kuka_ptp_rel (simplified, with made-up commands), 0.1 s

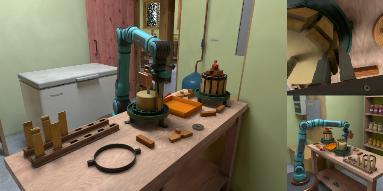R joints -26 8 91 0 80 66, 670 298 176, 1 1 -100, 64 77 1, 13. Base. Camera 1661 273 500, -95 -5 -32, -6 100 0

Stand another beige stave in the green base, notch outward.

PTP_REL {A1 -0.01, A2 -0.01, A3 0.07, A4 0.02, A5 -0.09, A6 0.01}
GRIP(34.0)
